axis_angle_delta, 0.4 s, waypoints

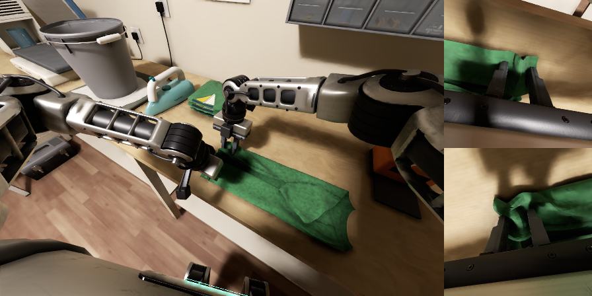R 470 66 17, -12 4 -99, -32 -95 0, 30. L 362 107 19, 33 -11 -94, 32 95 0, 31. Base. Head 12 49. Camera 115 16 427, 64 14 -75, 21 -98 0

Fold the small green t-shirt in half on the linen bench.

right position: -0.2 -0.3 -0.4; rotation: 0.21 0.96 0.17 0.1
left position: -0.1 -0.3 -0.3; rotation: -0.04 1.00 0.06 0.3; gripper: 3.0
base: 0.0 0.0 0.0
head: 0.0 0.1
